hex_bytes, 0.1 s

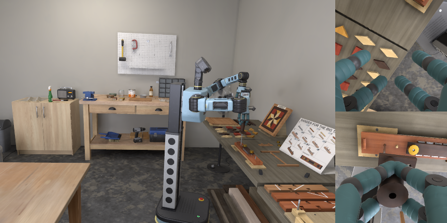R 592 441 1711, 2 100 -4, 16 -4 -99, 0, tips 20 1 129, 19 7 131, -19 2 129, -19 -5 131. L 627 313 1925, 0 100 -1, -84 0 -55, 48, tips 19 32 131, 19 -32 131, -19 -13 131, -19 12 131. Base. Camera 660, 1 21 98, 100 -4 0

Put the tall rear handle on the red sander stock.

8087F87FF800800800FFF800800800800800800800800800800800800800800800800800800919800800800800800800800800800800800800800800800
